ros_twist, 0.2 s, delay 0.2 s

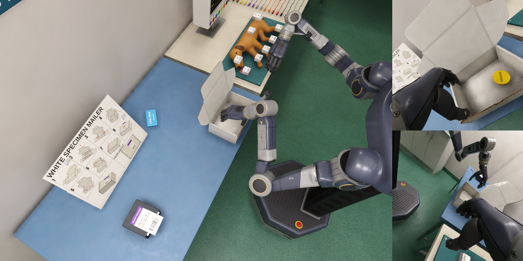R 472 -318 965, 0 10 -99, -3 99 10, 71, tips 15 4 125, 21 89 125, 4 90 125, -13 89 122, -27 92 108. L 534 74 936, 1 -1 -100, -100 4 -1, 71, tips 15 -4 124, 21 -90 125, 4 -90 125, -12 -90 122, -28 -92 108. Base. Camera 407 691 1923, 23 -42 -88, -88 -48 0

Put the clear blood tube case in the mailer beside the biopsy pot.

right_twist: {linear: {x: 0.000, y: 0.000, z: 0.000}, angular: {x: 0.00, y: 0.00, z: 0.00}}
right_gripper: {position: 0.070}
right_thumb: {thumb_x: 0.000, thumb_y: 0.000, thumb_z: 0.000}
right_index: {index_x: 0.000, index_y: 0.000, index_z: 0.000}
right_middle: {middle_x: 0.000, middle_y: 0.000, middle_z: 0.000}
right_ring: {ring_x: 0.000, ring_y: 0.000, ring_z: 0.000}
right_little: {little_x: 0.000, little_y: 0.000, little_z: 0.000}
left_twist: {linear: {x: -0.051, y: 0.229, z: -0.020}, angular: {x: -0.04, y: -0.12, z: -0.21}}
left_gripper: {position: 0.071}
left_thumb: {thumb_x: 0.000, thumb_y: 0.000, thumb_z: 0.000}
left_index: {index_x: 0.000, index_y: 0.000, index_z: 0.000}
left_middle: {middle_x: 0.000, middle_y: 0.000, middle_z: 0.000}
left_ring: {ring_x: 0.000, ring_y: 0.000, ring_z: 0.000}
left_little: {little_x: 0.000, little_y: 0.000, little_z: 0.000}
cmd_vel: {linear: {x: 0.000, y: 0.000}, angular: {z: 0.00}}
